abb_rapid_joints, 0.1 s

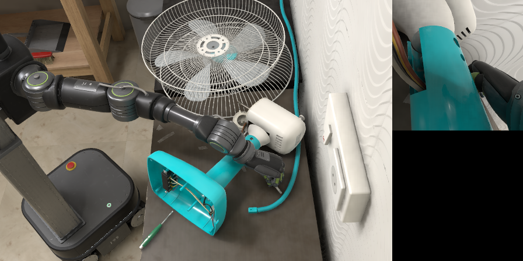R joints 84 49 -93 28 -69 48 136, 361 -763 16, -17 -25 -95, 72 -69 6, 0, tips 15 46 112, 20 59 111, 6 50 63, -12 47 57, -25 45 52. Torso joints 588. Camera -128 -1172 1102, 34 51 -79, 72 -69 -13
MoveAbsJ [83.9,49.3,-93.0,28.2,-69.0,48.1,136.2], vmax, fine, tool0;
g_MoveTo 0.0;
Set_thumb [14.7,45.5,112.5];
Set_index [19.7,58.8,111.5];
Set_middle [6.3,50.3,62.5];
Set_ring [-12.0,47.4,56.6];
Set_little [-25.4,44.7,52.1];
Set_torso [587.7];

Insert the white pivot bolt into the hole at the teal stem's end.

MoveAbsJ [83.2,50.0,-94.0,27.4,-70.9,48.2,142.7], vmax, fine, tool0;
Set_thumb [16.6,52.4,110.1];
Set_index [20.6,52.6,109.6];
Set_middle [6.2,50.4,62.4];
Set_ring [-12.1,46.8,57.3];
Set_little [-25.2,44.8,52.1];
